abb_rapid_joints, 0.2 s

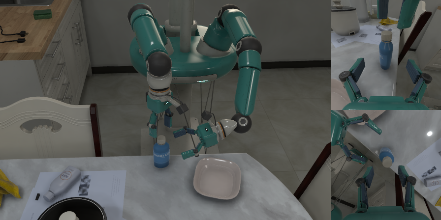R joints -8 63 42 -20 75 147, 666 -144 161, 5 1 -100, 72 -70 3, 60. L joints 0 83 51 72 59 50, 665 -87 79, 17 -96 -24, -98 -18 0, 96. Torso joints 537. Camera 1466 -173 849, -79 4 -61, 6 100 0
T_ROB_R: MoveAbsJ [-7.8,63.4,42.4,-20.5,74.9,147.1], vmax, fine, tool0;
T_ROB_R: g_MoveTo 60.0;
T_ROB_L: MoveAbsJ [-0.3,83.3,51.4,71.6,59.0,49.8], vmax, fine, tool0;
T_ROB_L: g_MoveTo 96.0;
Set_torso [537.5];

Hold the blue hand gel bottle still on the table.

T_ROB_R: MoveAbsJ [-7.8,63.5,42.4,-20.5,74.9,147.1], vmax, fine, tool0;
T_ROB_L: MoveAbsJ [0.1,83.5,52.1,73.1,59.3,48.4], vmax, fine, tool0;
